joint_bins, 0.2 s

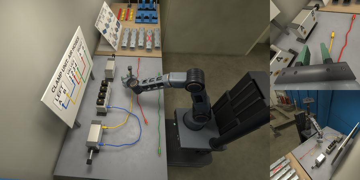R joints 11 19 104 95 -41 112, 578 -227 106, 47 -75 -46, -86 -51 -4, 34. Torso joints 356. Base. Camera 467 439 924, 4 -57 -82, -100 -4 -2

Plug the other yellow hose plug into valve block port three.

143 140 113 134 118 129 92 128 128 128 128
